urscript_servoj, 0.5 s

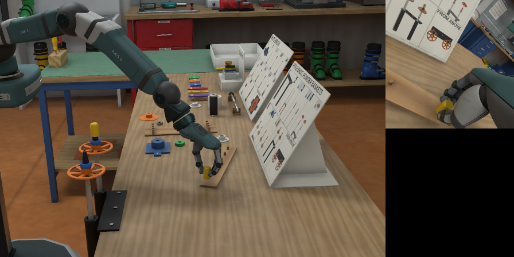R joints 30 68 61 14 0, 712 -357 46, 0 0 -100, 87 -50 0, 14, tips 15 30 124, 25 58 126, 6 60 125. Torso joints 618. Base. Camera 644 -1673 631, 2 94 -33, 100 -3 -2
servoj([0.5213, 1.1781, 1.0668, 0.2476, -0.0015])
rq_move(219)
set_thumb([0.015, 0.030, 0.124])
set_index([0.025, 0.058, 0.126])
set_middle([0.006, 0.060, 0.125])
set_torso([0.618])
set_base([0.000, 0.000, 0.0000])

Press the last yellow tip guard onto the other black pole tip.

servoj([0.6214, 0.9535, 1.2952, 0.2477, 0.0049])
rq_move(255)
set_thumb([0.017, 0.041, 0.121])
set_index([0.023, 0.050, 0.123])
set_middle([0.006, 0.055, 0.124])
set_base([0.000, 0.000, 0.0001])
